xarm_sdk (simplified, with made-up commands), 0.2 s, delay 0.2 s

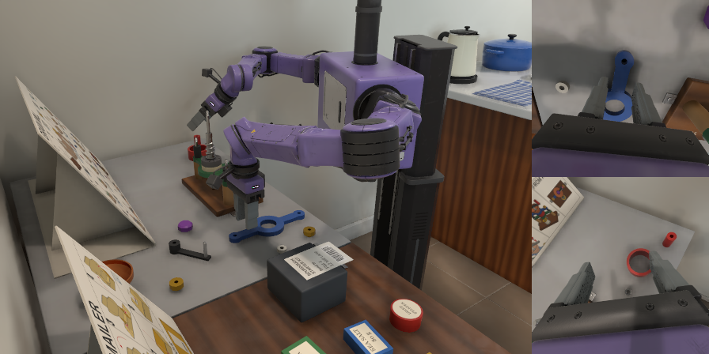R 496 -238 150, 62 -34 -71, -48 -87 0, 84. L 403 219 48, 1 0 -100, 40 -92 0, 39. Base. Camera 489 1142 613, -13 -89 -44, -99 16 -2
right.set_servo_cartesian([496.5, -237.5, 149.5, -179.6, -44.9, -29.3])
right.set_gripper_position(764)
left.set_servo_cartesian([403.0, 219.2, 47.7, 179.8, -0.3, 23.3])
left.set_gripper_position(349)
base.move(0.0, 0.0, 0.0)

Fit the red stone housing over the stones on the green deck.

right.set_servo_cartesian([507.2, -289.1, 79.8, -179.8, -49.7, -51.0])
right.set_gripper_position(791)
left.set_servo_cartesian([403.4, 219.2, 47.6, 179.7, -0.3, 23.3])
